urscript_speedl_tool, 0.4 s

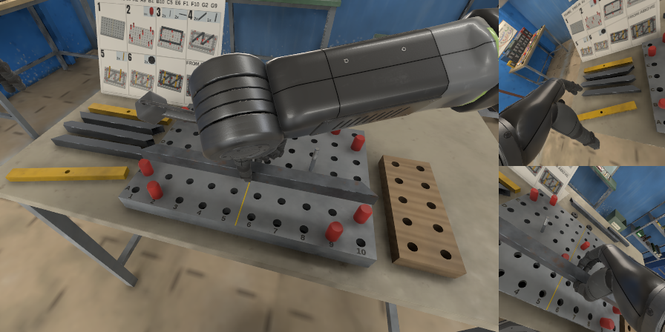R 2 312 273, 0 100 1, 26 -1 97, 19, tips 15 31 123, 23 65 125, 6 65 124, -10 42 56, -22 42 51. L -387 207 317, 0 100 0, 29 0 -96, 96, tips 15 12 123, 23 -106 124, 6 -106 125, -10 -41 66, -22 -39 59. Base. Head 0 41. Camera 440, 0 74 67, 100 0 0

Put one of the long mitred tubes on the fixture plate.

speedl(in_tool([0.021, -0.025, 0.052, 0.00, 0.00, 0.00]), a=5) # right
rq_move(244) # right
set_thumb([0.000, 0.000, 0.000]) # right
set_index([0.000, 0.000, 0.000]) # right
set_middle([0.000, 0.000, 0.000]) # right
set_ring([0.000, 0.000, 0.000]) # right
set_little([0.000, 0.000, 0.000]) # right
speedl(in_tool([0.001, 0.000, 0.000, 0.00, 0.00, 0.00]), a=5) # left
rq_move(0) # left
set_thumb([0.000, 0.000, 0.000]) # left
set_index([0.000, 0.000, 0.000]) # left
set_middle([0.000, 0.000, 0.000]) # left
set_ring([0.000, 0.000, 0.000]) # left
set_little([0.000, 0.000, 0.000]) # left
set_base([0.000, 0.000, 0.000])
set_head([0.00, 0.00])
